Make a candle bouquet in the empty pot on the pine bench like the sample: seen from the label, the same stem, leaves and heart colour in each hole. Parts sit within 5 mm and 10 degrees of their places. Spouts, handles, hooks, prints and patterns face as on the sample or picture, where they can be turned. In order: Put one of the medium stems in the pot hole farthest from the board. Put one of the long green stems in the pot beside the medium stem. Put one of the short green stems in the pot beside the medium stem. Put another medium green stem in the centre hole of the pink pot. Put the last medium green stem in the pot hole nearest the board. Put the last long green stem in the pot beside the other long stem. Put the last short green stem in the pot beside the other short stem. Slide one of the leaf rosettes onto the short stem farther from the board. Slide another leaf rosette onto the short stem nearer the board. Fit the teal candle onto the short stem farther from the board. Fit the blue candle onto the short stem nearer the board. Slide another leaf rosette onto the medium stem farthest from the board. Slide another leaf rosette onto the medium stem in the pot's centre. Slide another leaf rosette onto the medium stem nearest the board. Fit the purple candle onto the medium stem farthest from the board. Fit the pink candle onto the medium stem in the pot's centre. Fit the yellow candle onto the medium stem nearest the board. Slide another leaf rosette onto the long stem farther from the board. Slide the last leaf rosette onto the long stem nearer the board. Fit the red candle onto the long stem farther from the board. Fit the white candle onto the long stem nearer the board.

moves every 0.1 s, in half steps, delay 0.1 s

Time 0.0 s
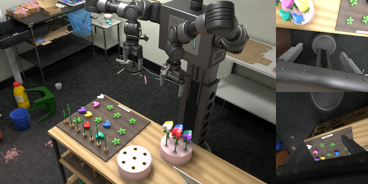C537 R497694574500600500568500427110e447617606 L545696517500600500432500573110e577588479

hold
R500494500 L500494500
R500480500e500482500 L500480500e500482500
R500462500e500464500 L500462500e500464500
R500450500e500450500 L500450500e500450500
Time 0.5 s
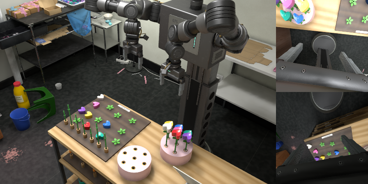C537 R497690574500600500568500427110e447613606 L545692517500600500432500573110e577585479

R502446501e501446503 L502446501e502448501
R502448501e500448500 L502448501e502450501
R500460500e499460497 L500460500e494458500
R500480500 L500480500e492476499
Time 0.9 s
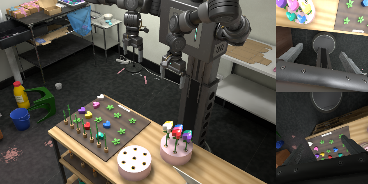C537 R498680574500600500568500427110e447603606 L545683517500600500432500573110e577575479

hold
hold
hold
hold
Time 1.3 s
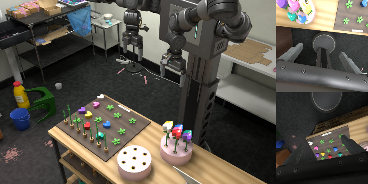C537 R497680574500600500568500427110e447603606 L545682517500600500432500573110e576574479

hold
B500500502
B500500509
B500500520
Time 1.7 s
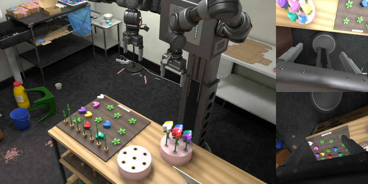C537 R498680573500600500569500427110e447602605 L546682517500600500431500573110e577574479

B501500534
L503500497 B501500545
B501500555
L503500497 B501500564
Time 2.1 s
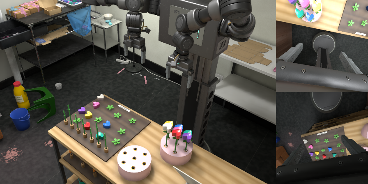C537 R502680562500600500577500436110e448602588 L556682512500600500423500564110e592574478

R503500499 B501500572
B501500575
L502500501 B501500579
R500498500 B501500582
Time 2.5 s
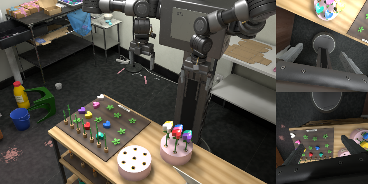C537 R512680544500600500589500454110e454603556 L576682506500600500411500546110e619574481

B501500580
B501500577
B501500572
L499498502 B501500566
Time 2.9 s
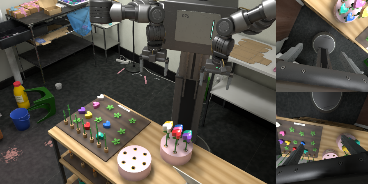C537 R528680527500600500597500475110e468602527 L598682505500600500403500525110e645574491

B501500557
B501500549
B501500537
R497500501 L497500501 B500500524
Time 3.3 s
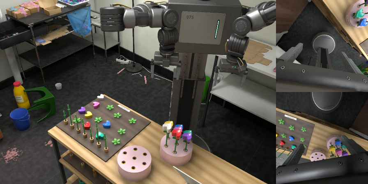C537 R538680519500600500599500489110e478602513 L611682507500600500401500511110e658574498

B500500512
R495500502
L496498500
R497500501
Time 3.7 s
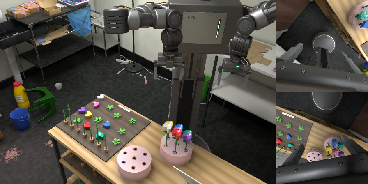C537 R540680518500600500600500492110e481602508 L614682508500600500400500508110e663574501

hold
hold
hold
hold
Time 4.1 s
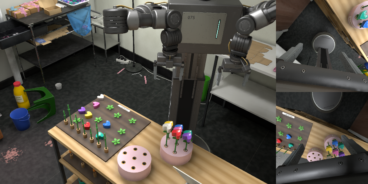C537 R540680518500600500600500492110e481602508 L614682508500600500400500508110e663574501

hold
R482506491500514500460e480494512
R464512477500530500460e462486526
R436520460500560500460e439470547
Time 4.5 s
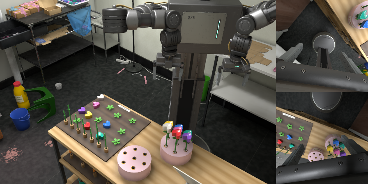C537 R537681516500600500599500483100e478601510 L614682508500600500400500508110e663574501

R413526449500586500460e433458562
R394532437500606500460e426464568
R387534432500614500460e427496560
R386536430500616500465e432528548
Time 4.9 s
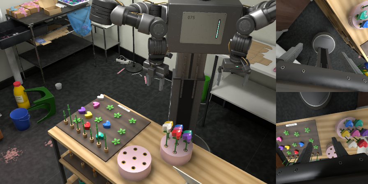C537 R519686505500600500568500426043e464596522 L614682508500600500400500508110e663574501

R388536430499614502500e437542540
R386538430499616502500e451544532
R388536430499616502500e462538526
R385538431499618502500e471536519
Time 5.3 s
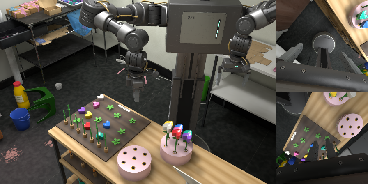C537 R496694491500600501496501400022e454604529 L614682508500600500400500508110e663574501

R388540430499616502500
R389550433499614502500
R393562433499610502500
R412574444499590502500
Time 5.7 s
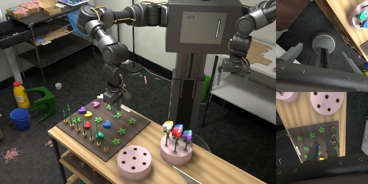C537 R474703477500600501427501432022e451613529 L614682508500600500400500508110e663574501

R437578458497564501500
R466566476497534501500
R487548489497514501500
R501526496
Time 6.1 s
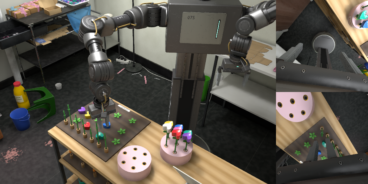C537 R465716471500600500410500457022e453622526 L613682508500600500400500508110e663574501

R504510500500500500500
R504500500500500500500
hold
hold
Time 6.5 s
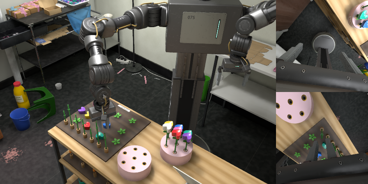C537 R465718471500600500409500457022e453623525 L614682508500600500400500508110e663574501

R501522498
R501544496
R501562496
R501562498
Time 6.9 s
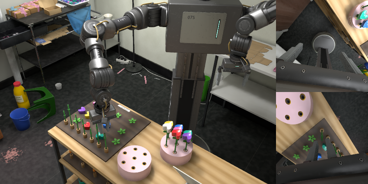C537 R465724471500600500410500457022e454627524 L614682508500600500400500508110e663574501

R500546500
R500524500
hold
hold
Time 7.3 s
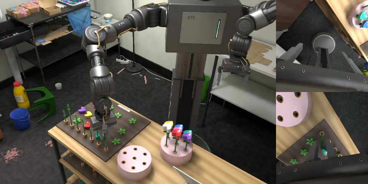C537 R465731471500600500410500457022e455631523 L614682508500600500400500508110e663574501

hold
R500500500500500500484
hold
hold
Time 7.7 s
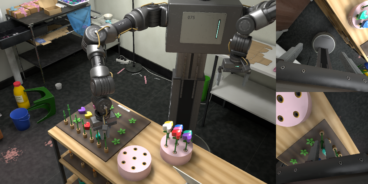C537 R465731471500600500410500457005e455631523 L614682508500600500400500508110e663574501

hold
hold
hold
R500490500
R500480500
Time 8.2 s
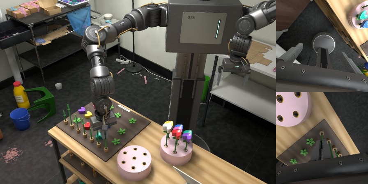C537 R465731471500600500410500457005e455631523 L614682508500600500400500508110e663574501

R500462500
R505446498
R525432484
R551428468
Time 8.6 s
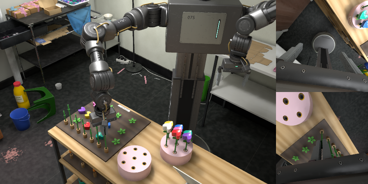C537 R467721470500600500410500457005e454625524 L613682508500600500400500508110e663574501

R577440451
R598456437
R609472429
R610482427
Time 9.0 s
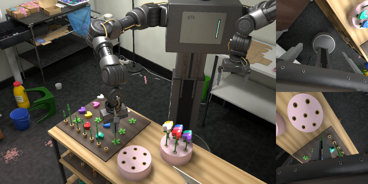C537 R484711459500600500410500457005e467621513 L614682508500600500400500508110e663574501

R609490431
R603494433
R592504441
R575512452
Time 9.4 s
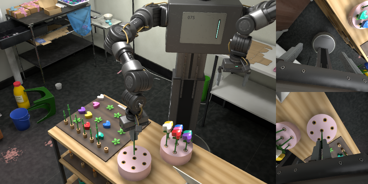C537 R504710446500600501410500457005e488622501 L614682508500600500400500508110e662574501

R548522470
R526522482
R507516494
hold
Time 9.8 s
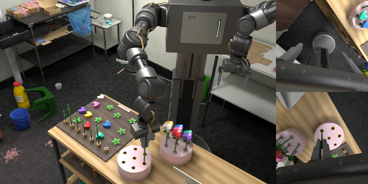C537 R511714441500600500410500457005e498626498 L614682508500600500400500508110e663574501

hold
hold
hold
hold
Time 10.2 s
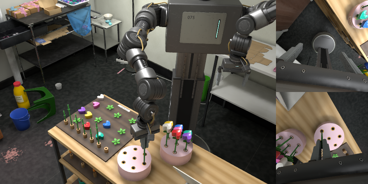C537 R511714441500600500410500457005e498626498 L614682508500600500400500508110e663574501

R500506500
R500514500
R500524500
R500528500
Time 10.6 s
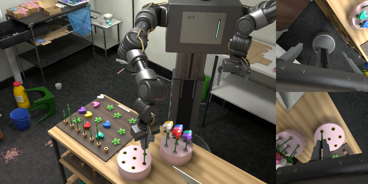C537 R511716441500600500410500457005e498628498 L614682508500600500400500508110e663574501

R500540500
R500550500
R500544500
R500530500
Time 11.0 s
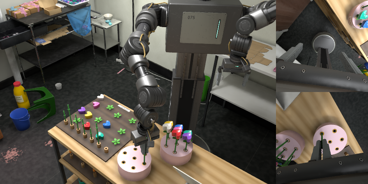C537 R511725441500600500410500457006e500634498 L614682508500600500400500508110e663574501

R500514500
hold
hold
hold
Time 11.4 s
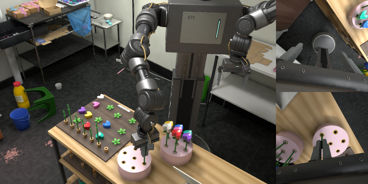C537 R511727441500600500410500457005e500635498 L614682508500600500400500508110e663574501

hold
R500502500500500500516
hold
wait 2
R500498500
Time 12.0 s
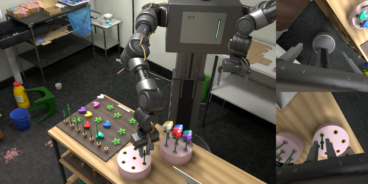C537 R511727441500600500410500457022e500635498 L614682508500600500400500508110e663574501

hold
hold
hold
hold
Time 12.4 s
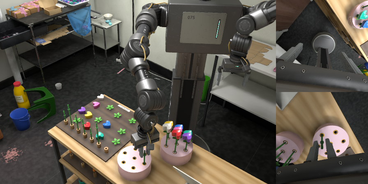C537 R511727441500600500410500457022e500635498 L614682508500600500400500508110e663574501

R500490500
R500480500
R500462500
R494448504
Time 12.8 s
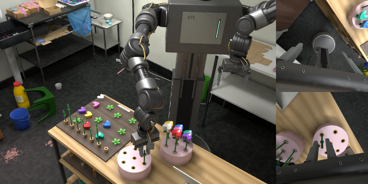C537 R511724441500600500410500457022e499632498 L614682508500600500400500508110e663574501

R469432520
R438430544
R404444565
R383460581
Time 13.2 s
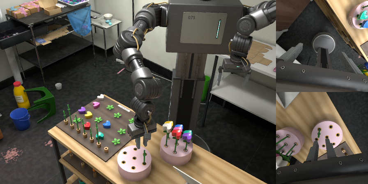C537 R504712446500600500410500457022e483622503 L614682508500600500400500508110e663574501

R371478587e373470577
R373486588
R375494589
R379498584
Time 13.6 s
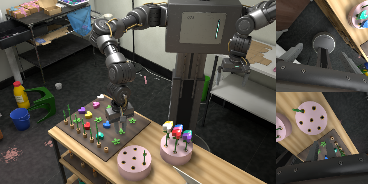C537 R479708463500600499410500457022e459618520 L613682508500600500400500508110e663574501

R388506577
R405514566
R435524545
R465526525
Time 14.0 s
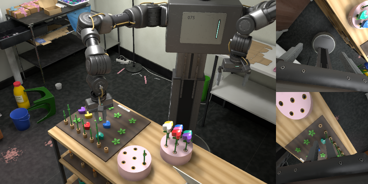C537 R458709477500600500410500457022e446619534 L613682508500600500400500508110e663574501

R488518508
hold
R501500498
hold
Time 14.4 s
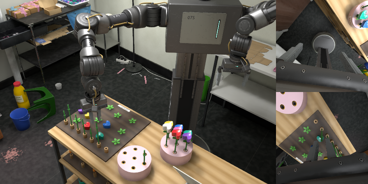C537 R455712479500600500410500457022e445621535 L614682508500600500400500508110e663574501

hold
R499516502
R502532501
R502544501
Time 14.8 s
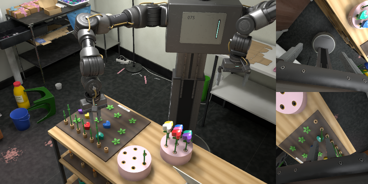C537 R455714479500600500410500457022e446622534 L614682508500600500400500508110e663574501

R500544500
R500532500
R500518500
hold
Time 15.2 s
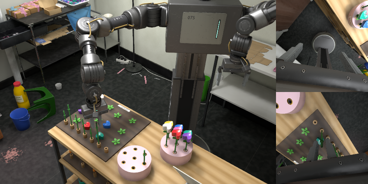C537 R455722479500600500410500457022e446626533 L614682508500600500400500508110e663574501

hold
hold
R500500500500500500485
hold
hold
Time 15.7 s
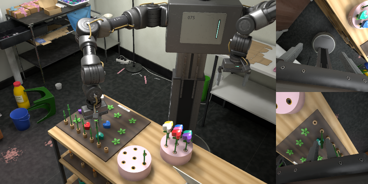C537 R455722479500600500410500457022e446626533 L614682508500600500400500508110e663574501

hold
hold
hold
R500498500500500500497
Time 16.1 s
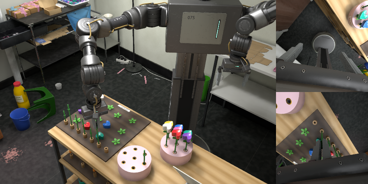C537 R455722479500600500410500457006e446626533 L614682508500600500400500508110e663574501

hold
hold
R500500500500500500507
hold
hold
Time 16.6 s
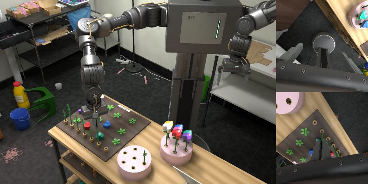C537 R455722479500600500410500457005e446626533 L614682508500600500400500508110e663574501

hold
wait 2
R501490503
R501480503
R500462500
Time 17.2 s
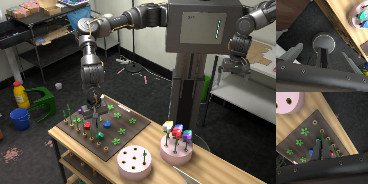C537 R455720479500600500410500457005e446625534 L614682508500600500400500508110e663574501

R504448495
R525432475
R549428452e538454457
R574438426e564460429
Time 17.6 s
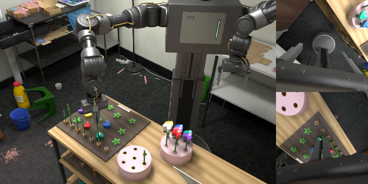C537 R459709475500600500410500457005e448619531 L613682508500600500400500508110e663574501

R591456409
R601474400
R602482398e616490406
R600488397e629492411
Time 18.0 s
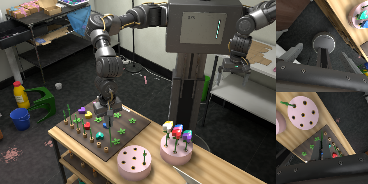C537 R478702456500600501410501457005e467615514 L614682508500600500400500508110e663574501

R599492401
R587502414
R574514426
R548522450
